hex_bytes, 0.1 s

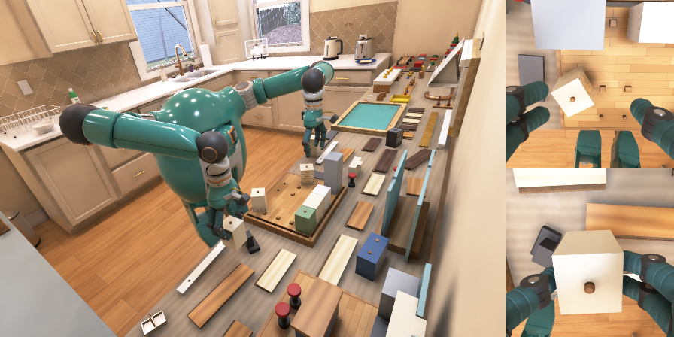R -122 475 518, 1 100 0, -58 0 -81, 43, tips 0 -30 145, 12 29 146, -12 29 146. L 160 438 835, -1 100 0, -61 -1 -79, 67, tips 0 43 145, 12 -42 147, -12 -42 146. Base. Camera 639, -7 51 86, 99 13 0

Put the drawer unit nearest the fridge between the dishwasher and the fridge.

800800800800800800C848008008008008008008008008007C678C88D7EE81165775F800800800800800800800800800800800800
